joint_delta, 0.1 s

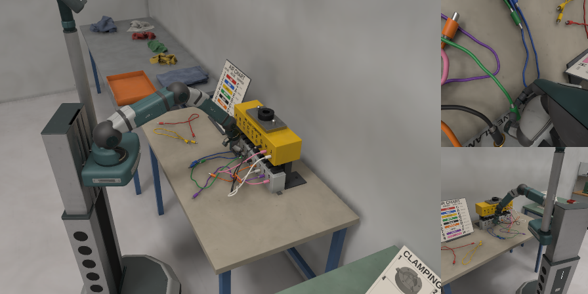R joints -34 68 70 22 -98, 635 339 865, 63 -30 -72, -35 72 -60, 2, tips 18 34 106, 19 58 108, 7 45 62. Torso joints 749. Base. Camera 516 -1315 2060, 0 83 -56, 100 0 -1

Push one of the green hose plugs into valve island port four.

R501503490507498498t501509496i501491495m500500500 B500500500
